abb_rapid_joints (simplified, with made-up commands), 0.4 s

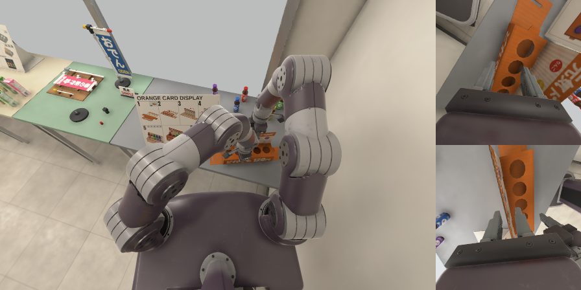R joints 2 39 16 98 0 26 -94, 465 -202 165, 0 0 -100, -100 -4 0, 30. L joints -49 42 39 71 -28 23 -2, 392 -127 94, 22 3 -98, 95 24 22, 55. Torso joints 825. Base. Camera 9 -5 864, 50 -2 -87, -4 -100 0
T_ROB_R: MoveAbsJ [1.6,38.8,16.1,98.3,-0.1,26.4,-93.8], v10, fine, tool0;
T_ROB_R: g_MoveTo 29.8;
T_ROB_L: MoveAbsJ [-48.7,42.3,38.8,71.0,-27.9,22.8,-2.0], v10, fine, tool0;
T_ROB_L: g_MoveTo 54.7;
Set_torso [825.3];
Set_base [0.0,0.0,0.0];

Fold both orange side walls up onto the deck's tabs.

T_ROB_R: MoveAbsJ [11.3,34.5,16.4,101.5,0.0,27.2,-81.2], v200, fine, tool0;
T_ROB_R: g_MoveTo 23.6;
T_ROB_L: MoveAbsJ [-40.2,34.3,45.2,78.1,-21.9,19.6,15.1], v200, fine, tool0;
T_ROB_L: g_MoveTo 30.4;
Set_base [-0.2,0.0,0.0];
